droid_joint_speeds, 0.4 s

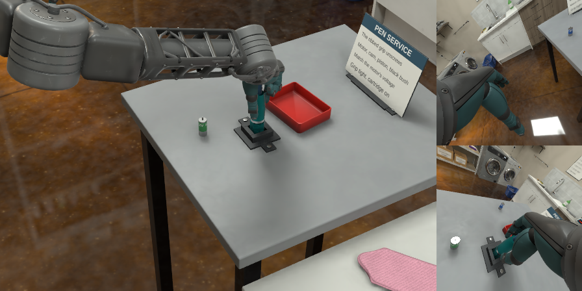R joints 72 98 -94 90 126 -40 -55, 439 -591 80, 3 1 -100, 90 44 3, 37, tips 15 21 124, 24 73 126, 7 73 126, -10 40 66. L joints 19 -8 -55 119 -21 -114 44, 381 -77 137, 0 0 -100, -100 0 0, 96, tips 15 12 123, 21 -106 124, 4 -106 125, -13 -107 122. Torso joints 402. Camera -370 -1308 916, 53 54 -66, 71 -70 -1

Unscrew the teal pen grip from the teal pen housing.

[-0.36, 0.15, 0.26, 0.42, -1.24, 0.48, 1.91, 0.61, 0.000, 0.000, 0.000, 0.000, 0.000, 0.000, 0.000, 0.000, 0.000, 0.000, 0.000, 0.000, 0.00, 0.00, 0.00, 0.00, 0.00, 0.00, 0.00, 0.00, 0.000, 0.000, 0.000, 0.000, 0.000, 0.000, 0.000, 0.000, 0.000, 0.000, 0.000, 0.000, 0.000]
